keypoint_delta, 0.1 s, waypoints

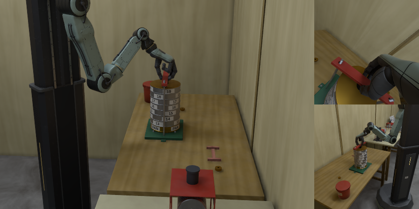R 47 669 2222, 3 100 -2, 100 -3 -4, 25, tips 20 34 149, 31 77 150, 8 77 150, -13 52 67. Base. Camera 985, 0 35 94, 100 0 0

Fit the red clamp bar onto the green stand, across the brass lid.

R500499500514501500486501501t500503499i500499500m500498499r500500500 B500500501
